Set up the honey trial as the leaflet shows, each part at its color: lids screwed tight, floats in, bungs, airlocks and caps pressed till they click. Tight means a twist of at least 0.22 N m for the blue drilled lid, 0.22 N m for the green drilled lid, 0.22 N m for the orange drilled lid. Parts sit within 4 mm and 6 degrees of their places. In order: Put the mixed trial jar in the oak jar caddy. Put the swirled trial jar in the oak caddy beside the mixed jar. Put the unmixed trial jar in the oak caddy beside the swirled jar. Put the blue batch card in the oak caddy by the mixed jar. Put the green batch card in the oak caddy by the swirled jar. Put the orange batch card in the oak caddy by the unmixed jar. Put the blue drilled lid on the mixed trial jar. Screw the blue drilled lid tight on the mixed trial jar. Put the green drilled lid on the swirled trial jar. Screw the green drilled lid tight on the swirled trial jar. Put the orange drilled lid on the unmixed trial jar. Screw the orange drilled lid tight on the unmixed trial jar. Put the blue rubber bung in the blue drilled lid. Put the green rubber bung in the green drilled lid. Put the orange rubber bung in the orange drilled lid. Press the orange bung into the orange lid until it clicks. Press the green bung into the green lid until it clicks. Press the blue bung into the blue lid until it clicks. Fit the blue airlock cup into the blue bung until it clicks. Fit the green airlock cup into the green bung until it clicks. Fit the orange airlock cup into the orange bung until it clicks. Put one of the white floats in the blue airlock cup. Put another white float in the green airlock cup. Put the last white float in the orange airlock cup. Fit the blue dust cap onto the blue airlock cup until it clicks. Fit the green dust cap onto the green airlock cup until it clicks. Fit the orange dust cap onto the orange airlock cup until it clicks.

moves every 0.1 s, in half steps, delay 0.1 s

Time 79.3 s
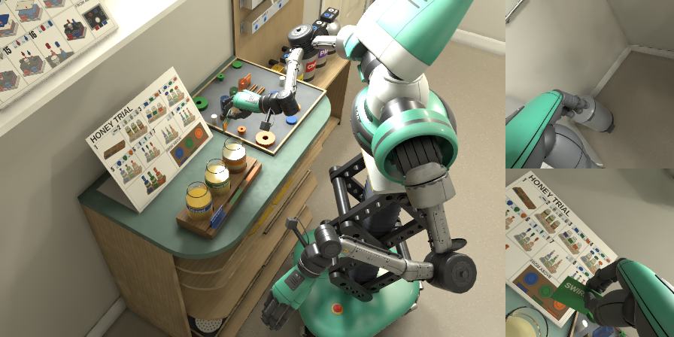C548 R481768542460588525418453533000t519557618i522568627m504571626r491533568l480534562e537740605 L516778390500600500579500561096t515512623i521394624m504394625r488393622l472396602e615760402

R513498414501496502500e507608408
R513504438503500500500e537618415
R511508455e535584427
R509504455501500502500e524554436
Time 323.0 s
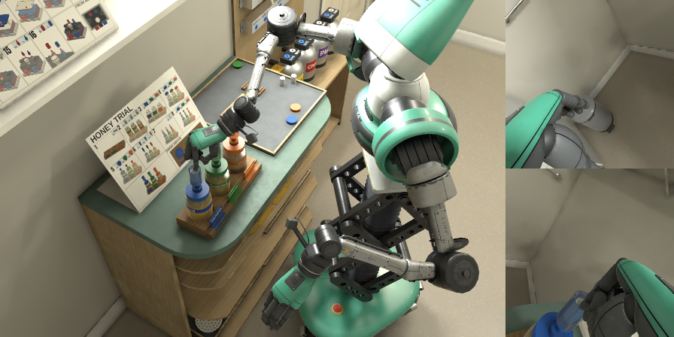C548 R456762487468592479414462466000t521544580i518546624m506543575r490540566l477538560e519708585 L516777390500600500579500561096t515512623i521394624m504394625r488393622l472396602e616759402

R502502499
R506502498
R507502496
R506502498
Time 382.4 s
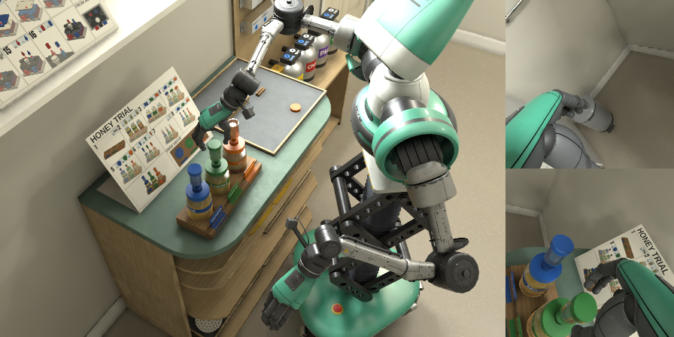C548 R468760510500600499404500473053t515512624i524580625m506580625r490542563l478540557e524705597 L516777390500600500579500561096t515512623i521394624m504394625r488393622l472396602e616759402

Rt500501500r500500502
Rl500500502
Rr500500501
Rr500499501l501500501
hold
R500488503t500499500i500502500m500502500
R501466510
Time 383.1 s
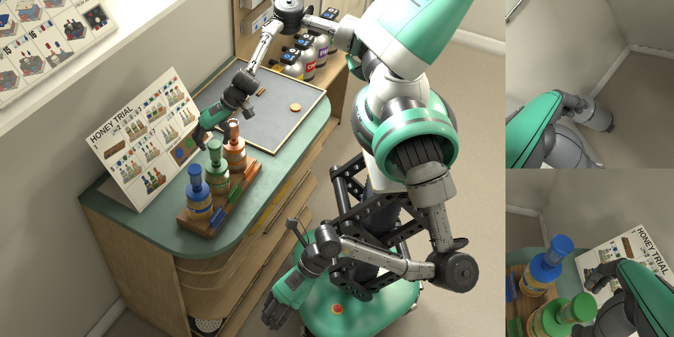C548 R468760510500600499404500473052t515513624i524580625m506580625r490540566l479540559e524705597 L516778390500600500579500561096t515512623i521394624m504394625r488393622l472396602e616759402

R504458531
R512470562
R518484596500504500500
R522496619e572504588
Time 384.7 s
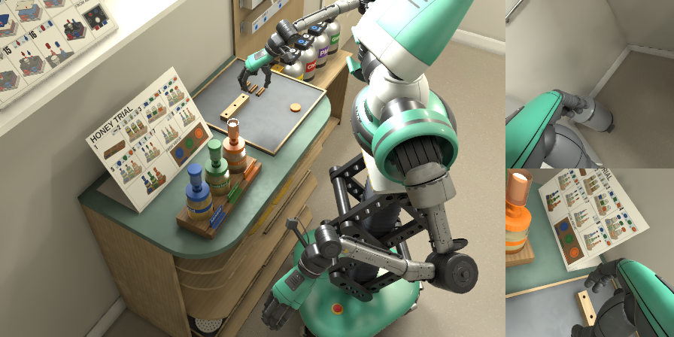C548 R504772593499600499401499483055t515512624i524582625m506582625r490540566l479540559e608712633 L516777390500600500579500561096t515512623i521394624m504394625r488393622l472396602e616759402

R599570565500504497500e608486459
R594572561500506497500e586478459
R587582557e565480465
R580586552502504499500e543482473
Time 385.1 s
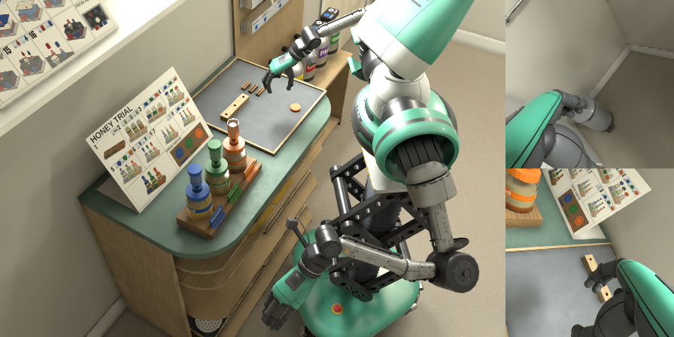C548 R526787607500600500401500487055t515512624i524582625m506582625r490540566l479540559e628708624 L516778390500600500579500561096t515512623i521394624m504394625r488393622l472396602e616759402

R565588541500504500500e518494487
R542578527500502500500
R522558516
R508536506
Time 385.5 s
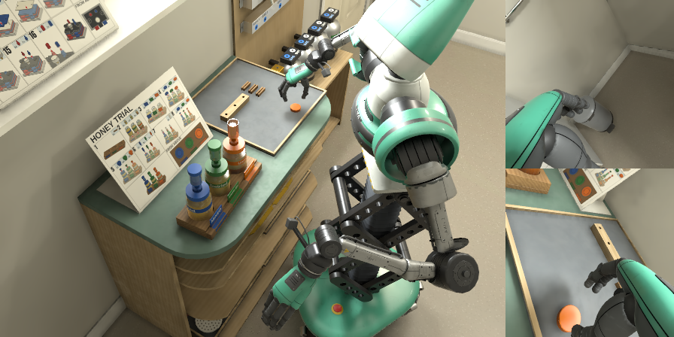C548 R538805615500600500401500489055t515512624i524582625m506582625r490540566l479540559e629708624 L516777390500600500579500561096t515512623i521394624m504394625r488393622l472396602e616759402

R500518500
hold
hold
hold
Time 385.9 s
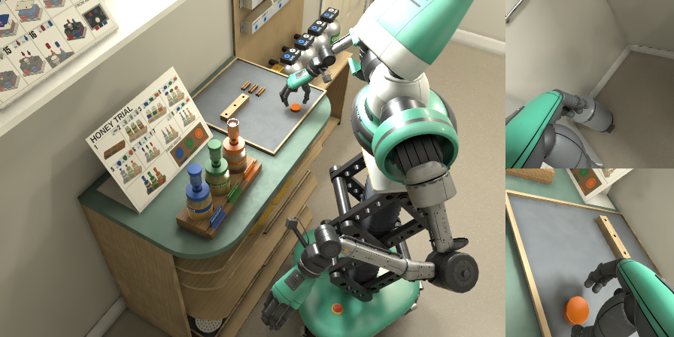C548 R538809615500600500401500489055t515512624i524582625m506582625r490540566l479540559e629710624 L516777390500600500579500561096t515512623i521394624m504394625r488393622l472396602e616759402

hold
R501512502
R501524502
R501528502
R502526499
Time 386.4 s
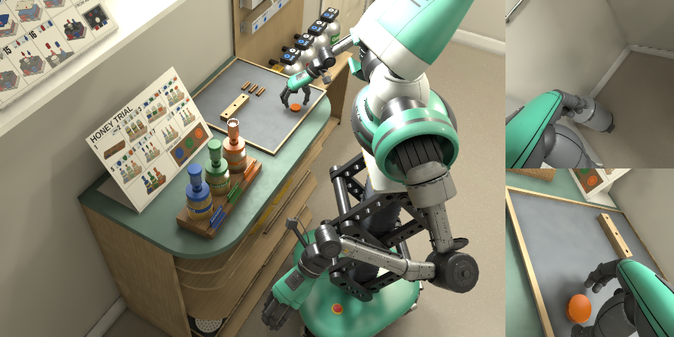C548 R538812615500600500401500489055t515512624i524582625m506582625r490540566l479540559e628712625 L516778390500600500579500561096t515512623i521394624m504394625r488393622l472396602e616759402

R502516499
hold
hold
hold
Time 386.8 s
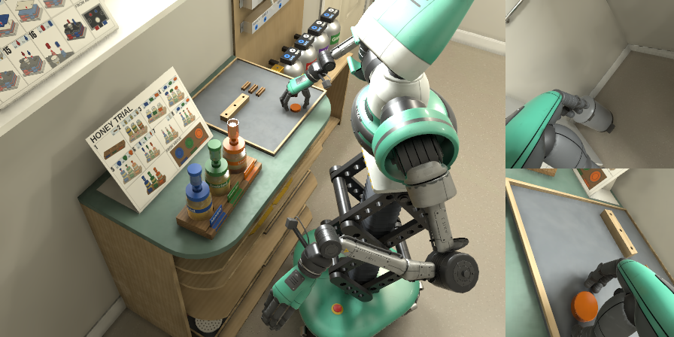C548 R539815615500600500401500489055t515512624i524582625m506582625r490540566l479540559e627714625 L516778390500600500579500561096t515512623i521394624m504394625r488393622l472396602e616759402

Rt500503500i500497500m500497500
Rt500509500i500492500m500491500
Rt500512500i500488500m500488500
Rt500512500i500488500m500488500
Rt500511500i500488500m500488500
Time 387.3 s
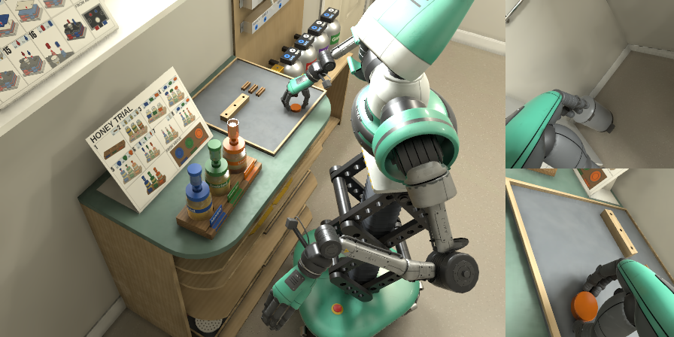C548 R539815615500600500401500489037t515519625i524571626m506572626r490540566l479540559e627713625 L516777390500600500579500561096t515512623i521394624m504394625r488393622l472396602e616759402

Rt500503499i500500499m500499499
Rt501510498i499498499m500497498r500501498l500500499
R501502502t502518496i499496498m500495497r500500497l500500497
Rt502518496i499494499
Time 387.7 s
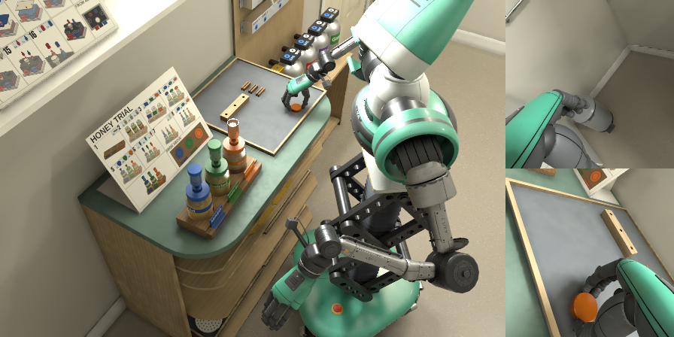C548 R539815615500600500401500489036t515520624i524571625m507571625r490541564l479540558e627713625 L516778390500600500579500561096t515512623i521394624m504394625r488393622l472396602e616759402

Rt501519496i499491498m499490497r500500497
Rr500500497l501501498
Rl501501498
Rm500490497r500500497l501501498
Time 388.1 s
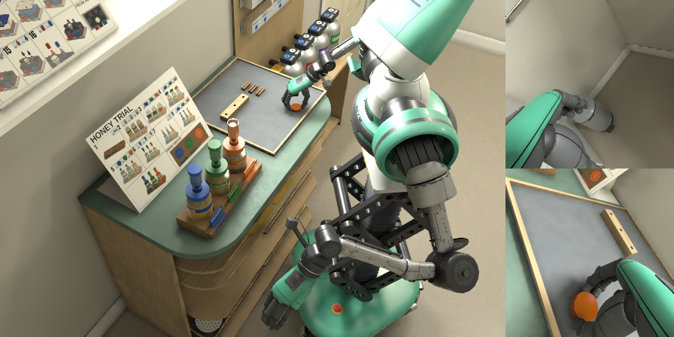C548 R539815615500600500401500489035t515521624i524571625m506571625r490540561l479540555e627713625 L516778390500600500579500561096t515512623i521394624m504394625r488393622l472396602e616759402

R500496500l500500498
R496474498
R491448492r500501498l500500498e515484490
R475432477e513490491
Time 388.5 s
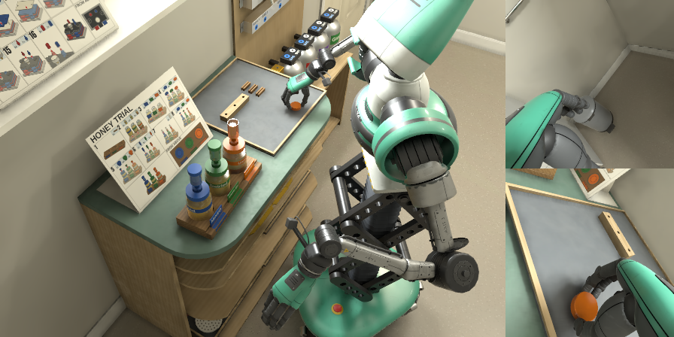C548 R538809614500600500401500489035t515521624i524571625m506571625r490540558l479540553e629711624 L516777390500600500579500561096t515512623i521394624m504394625r488393622l472396602e616759402

R457424463500498500500e502500499
R445426452500496500500r500501499l500501499
R437434446500496500500
R431442443500496500500
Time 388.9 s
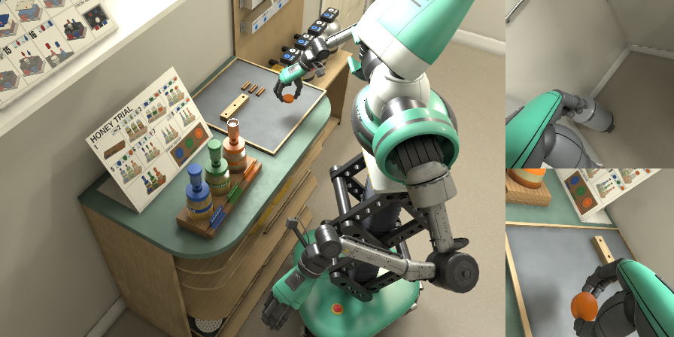C548 R527794605500600500401500487035t515521624i524570625m506571625r490542557l478541551e626713625 L516777390500600500579500561096t515512623i521394624m504394625r488393622l472396602e616759402

R430446442500496500500r499501499e437524531
R430448439500496500500e423520530
R433448436500496500500e416510531
R437450431498496501500
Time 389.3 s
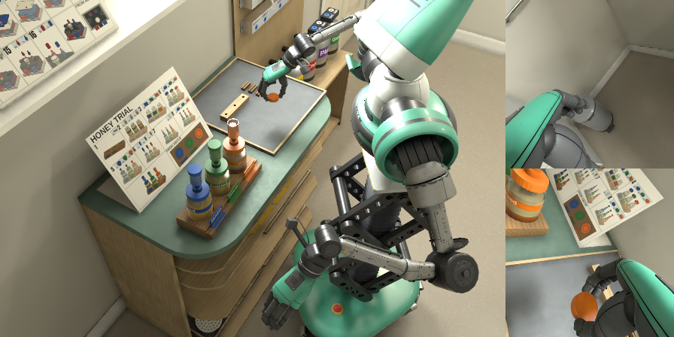C548 R512782591500600500401500484035t515521624i524570625m506571625r490542556l478542551e610716632 L516777390500600500579500561096t515512623i521394624m504394625r488393622l472396602e616759402

R440450428498496501500
R444450427
R447450424500496500500
R450450422
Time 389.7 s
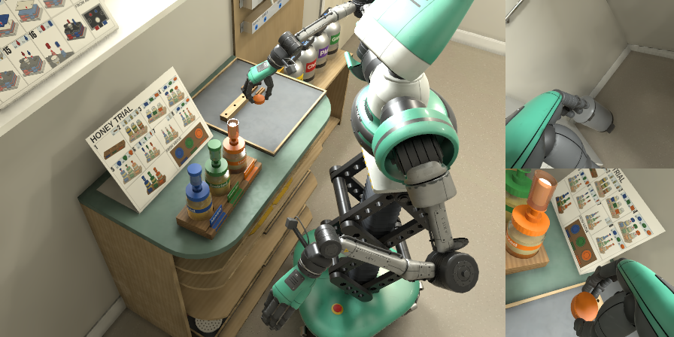C548 R499772575500600500402500481035t515521624i524570625m506571625r490542556l478542551e587713636 L516777390500600500579500561096t515512623i521394624m504394625r488393622l472396602e616759402

R454452418501496502500
R459452414498496501500
R463452413498496501500
R465452411500496500500e403458462 Le500500500
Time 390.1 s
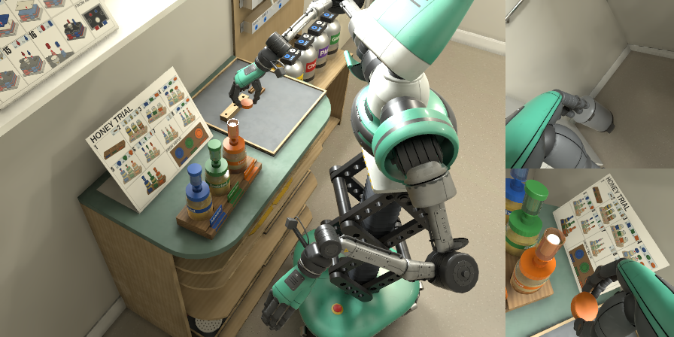C548 R490761557500600500402500478035t515521624i524570625m506571625r490542556l478542551e565707632 L516777390500600500579500561096t515512623i521394624m504394625r488393622l472396602e616759402

R465454414500496500500e409452454
R469460419500496500500e420460451
R472468426498496501500
R478482445
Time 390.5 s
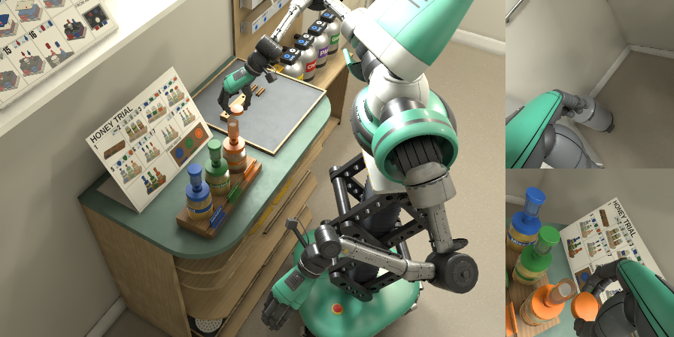C548 R483753539500600500403500476035t515521624i524570625m506571625r490542556l478542551e547698621 L515777390500600500579500561096t515512623i521394624m504394625r488393622l472396602e616759402

R487500467
R495510486
R500514497
R501510502500498500500
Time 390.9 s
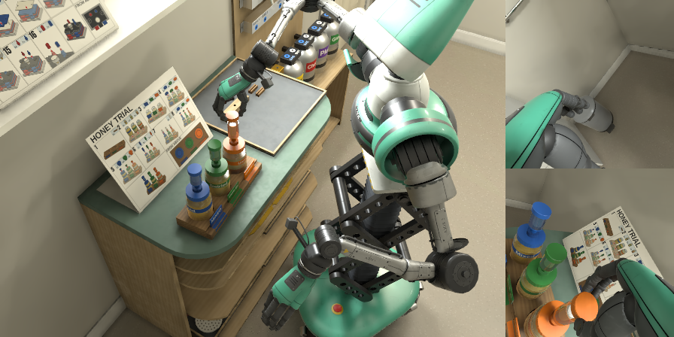C548 R481754534500600499403500475035t515521624i524570625m506571625r490542556l478542551e543698618 L516778390500600500579500561096t515512623i521394624m504394625r488393622l472396602e616759402

hold
R500498500
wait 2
R500500500
R500508500
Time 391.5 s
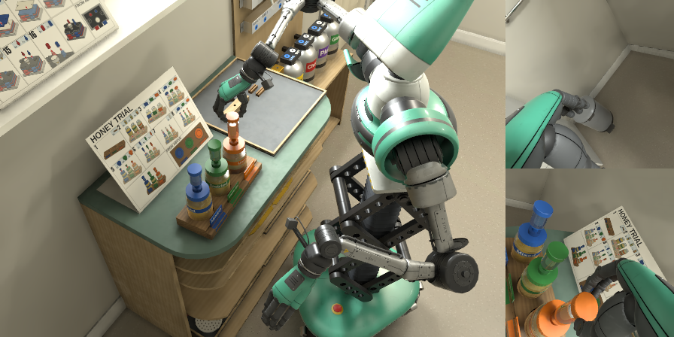C548 R481754534500600500403500475035t515521624i524570625m506571625r490542556l478542551e543698618 L516778390500600500579500561096t515512623i521394624m504394625r488393622l472396602e616759402

R500520500
R499526498
R500526497
R500518500
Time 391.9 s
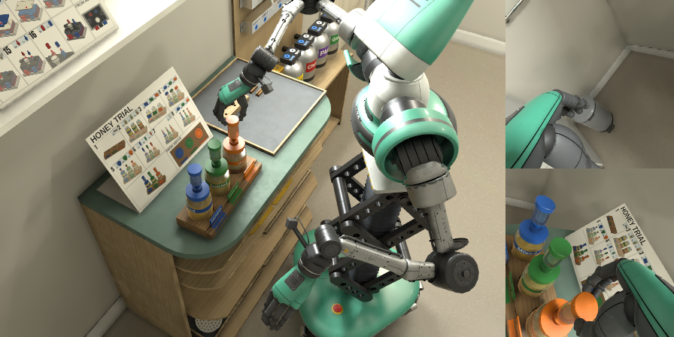C548 R481759534500600500403500475035t515521624i524570625m506571625r490542556l478542551e542700618 L516778390500600500579500561096t515512623i521394624m504394625r488393622l472396602e616759402

hold
hold
R500500500501500502500t501522494i498489497m500489496
R500502500t502535488i498482495m500482493
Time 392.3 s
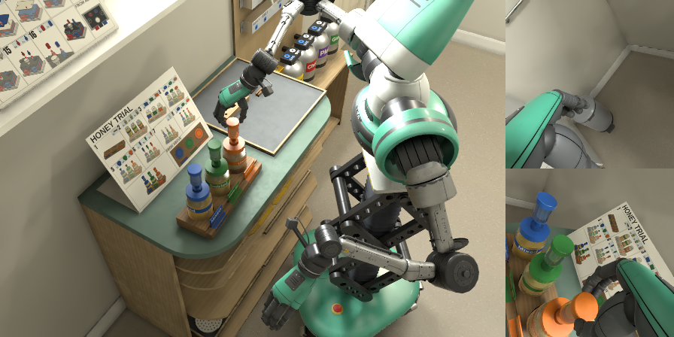C548 R481760534500600500403500475035t515521624i524570625m506571625r490542556l478542551e542700618 L516777390500600500579500561096t515512623i521394624m504394625r488393622l472396602e616759402

R500508500t504541484i497479494m500479492
R500514500t504542483
R500520500
R498526501
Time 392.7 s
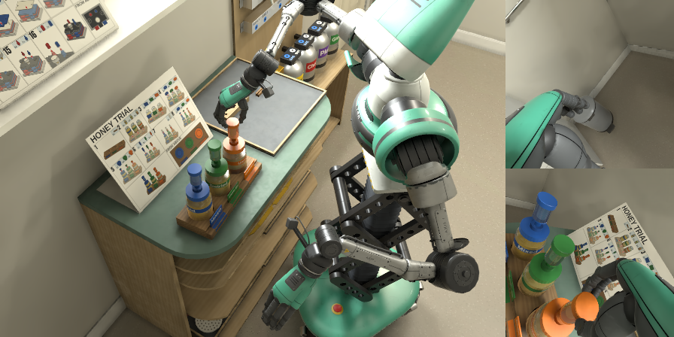C548 R481761534499600500403499475033t514521624i523569625m507571625r490542556l478542551e542701618 L516777390500600500579500561096t515512623i521394624m504394625r488393622l472396602e616759402

hold
R500524503
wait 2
R500514503
R500506503
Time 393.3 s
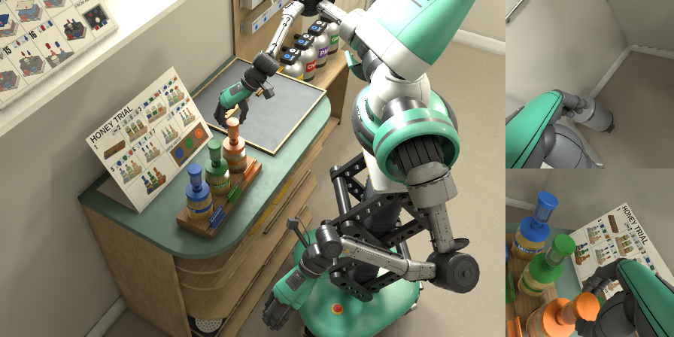C548 R481761534498600500403498474033t514521624i523569625m507570625r490542556l478542551e541701618 L516777390500600500579500561096t515512623i521394624m504394625r488393622l472396602e616759402

R497498503
R498492501e502490499
hold
hold
